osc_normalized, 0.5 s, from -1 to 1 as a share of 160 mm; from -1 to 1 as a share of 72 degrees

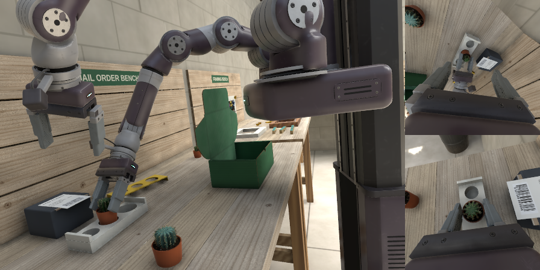R 522 161 66, 16 66 -73, 97 -24 0, 49. L 487 276 245, 27 -35 -90, 96 10 26, 94. Base. Camera 151 720 301, 18 -97 -15, -98 -16 -13

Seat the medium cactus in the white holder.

[-0.001, 0.000, -0.082, -0.005, -0.004, 0.000, -0.02, 0.000, 0.000, 0.000, 0.000, 0.000, 0.000, -1.00, 0.000, 0.000, 0.000]
